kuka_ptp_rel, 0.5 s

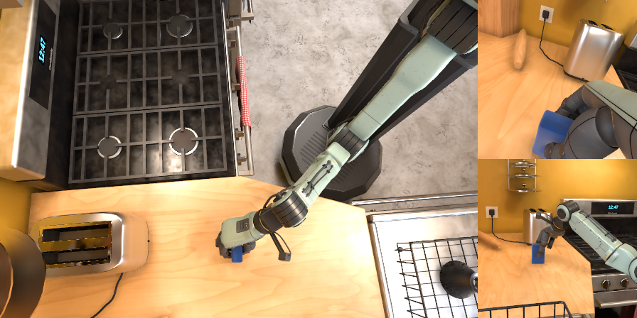R joints 3 29 94 -15 -83 50, 773 -65 47, 29 21 -93, 64 -77 2, 15, tips 20 41 149, 31 76 150, 8 75 150, -14 50 71. Torso joints 649. Camera 755 -66 1009, -20 -18 -96, -65 76 0

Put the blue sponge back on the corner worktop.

GRIP(43.7)
SET_thumb({thumb_x -0.2, thumb_y -24.9, thumb_z 1.4})
SET_index({index_x 0.4, index_y 17.8, index_z 1.4})
SET_middle({middle_x 0.3, middle_y 19.7, middle_z 0.9})
SET_ring({ring_x 0.1, ring_y -1.7, ring_z 6.3})
